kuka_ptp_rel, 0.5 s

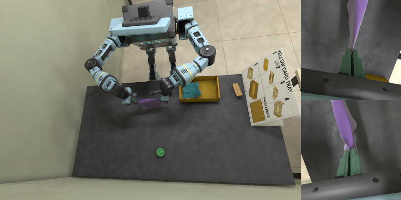R joints 127 33 -86 84 -77 86 -39, 583 -139 950, 0 26 -97, 100 0 0, 2. L joints 132 23 -92 81 -74 82 -33, 577 64 952, 0 -24 -97, -100 0 0, 2. Torso joints 344. Base. Camera 1005 218 2036, -36 -20 -91, -2 98 -21

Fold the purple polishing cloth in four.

R: PTP_REL {A1 -1.39, A2 -2.11, A3 -0.51, A4 -5.02, A5 -2.58, A6 -2.06, A7 -3.74}
R: GRIP(2.3)
L: PTP_REL {A1 -0.47, A2 -1.77, A3 -2.24, A4 -4.36, A5 -1.51, A6 -3.02, A7 -3.42}
L: GRIP(4.6)
